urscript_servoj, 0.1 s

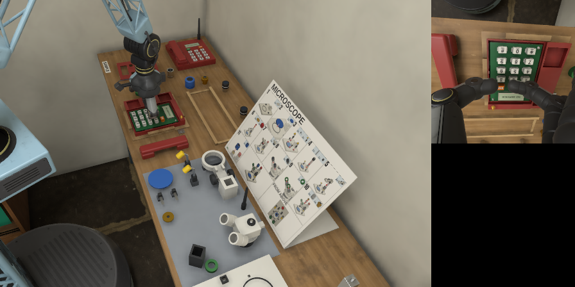R joints 14 32 15 128 -14 20 -55, 564 10 87, 2 6 -100, 38 92 6, 15, tips 0 -20 158, 30 119 161, 0 18 160, -30 117 164. Torso joints 492. Base. Camera 21 -802 933, 51 46 -72, 70 -71 5
servoj([0.2428, 0.5540, 0.2686, 2.2406, -0.2486, 0.3501, -0.9626])
rq_move(231)
set_thumb([0.000, -0.020, 0.158])
set_index([0.030, 0.119, 0.161])
set_middle([0.000, 0.018, 0.160])
set_ring([-0.030, 0.117, 0.164])
set_torso([0.492])
set_base([0.000, 0.000, 0.0000])

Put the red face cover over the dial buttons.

servoj([0.2737, 0.5038, 0.3042, 2.2375, -0.2250, 0.4087, -0.9813])
rq_move(232)
set_thumb([0.000, -0.019, 0.158])
set_index([0.030, 0.124, 0.158])
set_middle([0.000, 0.017, 0.160])
set_ring([-0.030, 0.123, 0.158])
set_base([0.000, 0.000, -0.0001])
